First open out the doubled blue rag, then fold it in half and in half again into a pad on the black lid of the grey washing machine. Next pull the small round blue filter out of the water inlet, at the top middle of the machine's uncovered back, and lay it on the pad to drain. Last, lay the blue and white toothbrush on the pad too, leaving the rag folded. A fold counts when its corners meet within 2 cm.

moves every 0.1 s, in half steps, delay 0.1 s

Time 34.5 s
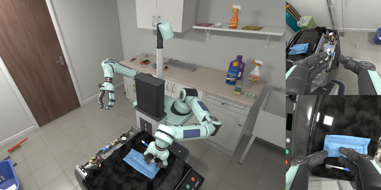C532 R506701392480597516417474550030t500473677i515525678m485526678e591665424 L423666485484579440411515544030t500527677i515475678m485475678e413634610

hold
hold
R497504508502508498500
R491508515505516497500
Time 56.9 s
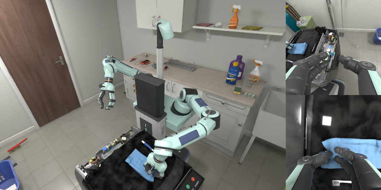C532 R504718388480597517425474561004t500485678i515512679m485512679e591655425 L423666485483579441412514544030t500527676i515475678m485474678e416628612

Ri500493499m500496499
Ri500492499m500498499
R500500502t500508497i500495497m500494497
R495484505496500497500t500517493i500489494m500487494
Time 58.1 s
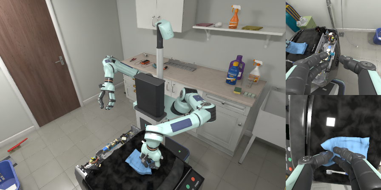C532 R499704391488599511423484562000t500488676i515507678m485508678e584644428 L423666485483579441412515544030t500527676i515475678m485474678e416628612

hold
hold
hold
R495496503495500493500
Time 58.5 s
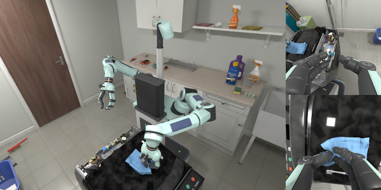C532 R499704391488599511423484562000t500488676i515507678m485508678e584644429 L423666485483579441412515544030t500527676i515475678m485474678e416628612

R490492508488500486500
R481486517481500479500
R476486520478500474500
R476484520475502469500
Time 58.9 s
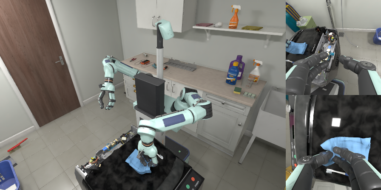C532 R497702393500600501422499563000t500488676i515507678m485508678e579640430 L423666485483579441412514544030t500527676i515475678m485474678e416628612

R476486520475502469500
R474488520475500469500
R474492522475500469500
R474496522475500469500e420494527
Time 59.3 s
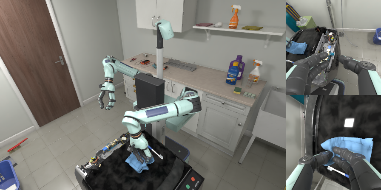C532 R492699397522596484426527561000t500487677i515507677m485507678e564633435 L423666485483579441412514544030t500527676i515475678m485474678e416628612

R474498522475500469500e421506525
R474504522475500469500e421518523
R474508522475502469500e420518529
R472512523475502469500e416516538
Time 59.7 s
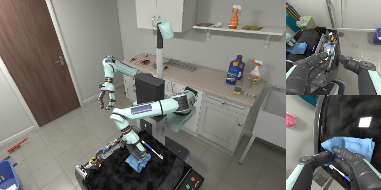C532 R487699401542585467435553554000t500487677i515506677m485507678e547634441 L423666485483579441412514544030t500527676i515475678m485474678e416628612

R471512525477500472500
R469516525478500474500
R469522527480500476500
R472524523485502481500
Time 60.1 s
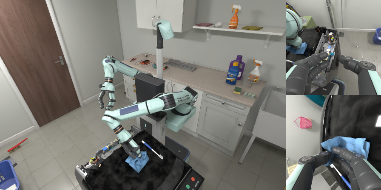C532 R482702406557568454448573544000t500487677i515506677m485506677e530637449 L423666485483579441412514544030t500527676i515475678m485474678e416628612

R479522519492502488500
R490514510497500495500
hold
R500500500
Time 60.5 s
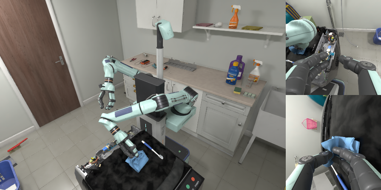C532 R478705409562561450454579539000t500487677i515506677m485506677e521642455 L423666485483579441412514544030t500527676i515475678m485474678e416628612

hold
hold
hold
R495498505
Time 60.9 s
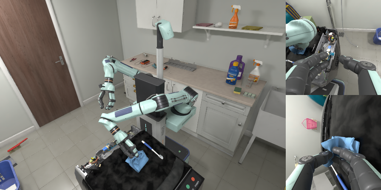C532 R478706409562561450454579540000t500487677i515506677m485506677e520642455 L423666485483579441412515544030t500527676i515475678m485474678e416628612

R490496510
R486496512
R486496512
R486496512
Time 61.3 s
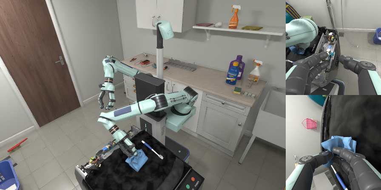C532 R476705411562561450454579540000t500487677i515506677m485506677e519643456 L423666485483579441412515544030t500527676i515475678m485474678e416628612

R486496512
hold
R498498502
hold
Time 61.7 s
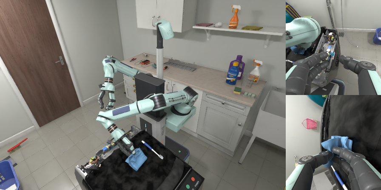C532 R473704413562561450454579540000t500487677i515506677m485506677e517643458 L423666485483579441412515544030t500527676i515475678m485474678e416628612

hold
hold
Rt500521489i500487494m500487493
Rt500507495i500500498m500500498
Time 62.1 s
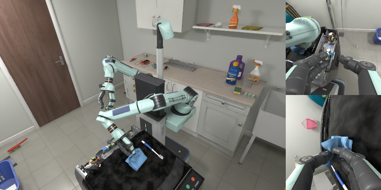C532 R473704413562561450454579540000t500487677i515506677m485506677e517643458 L423666485483579441412515544030t500527676i515475678m485474678e416628612

Rt500492499i500514501m500514501
Rt500486500i500519501m500519501
Rt500484501i500519501m500518501
Rt500491501i500510501m500510501
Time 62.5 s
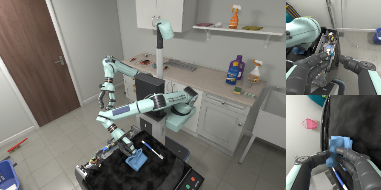C532 R473704413562561450454579540020t500478676i515520678m485520678e517643458 L423666485483579441412515544030t500527676i515475678m485474678e416628612

Rt500498500i500503500m500503500
hold
Ri500499500
hold
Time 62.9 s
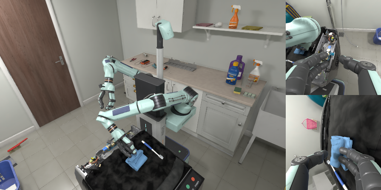C532 R473704413562561450454579540031t500473677i515526678m485526678e517643458 L423666485483579441412515544030t500527676i515475678m485474678e416628612

hold
hold
hold
hold
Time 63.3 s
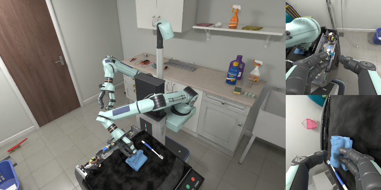C532 R473704413562561450454579540030t500473676i515526678m485526678e517643458 L423666485483579441412515544030t500527676i515475678m485474678e416628612

R500498502
R495496503502500502500
R491494507
R488494510503500505500
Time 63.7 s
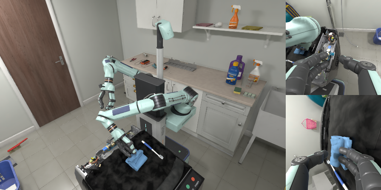C532 R473704413561562451453579540030t500473676i515526678m485526678e517643458 L423666485483579441412515544030t500527676i515475678m485474678e416628612

R485492514505500507500
R483490515507500507500
R481490517507500507500
R477488518507500509500
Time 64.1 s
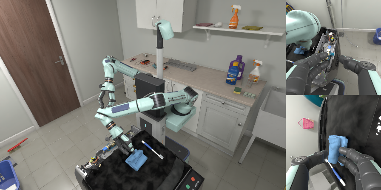C532 R469702416558566453450575543030t500473676i515526678m485526678e516642459 L423666485483579441412514544030t500527676i515475678m485474678e416628612

R479482519508500512500
R483478517512500514500
R493472515515500517500
R505464509517498521500
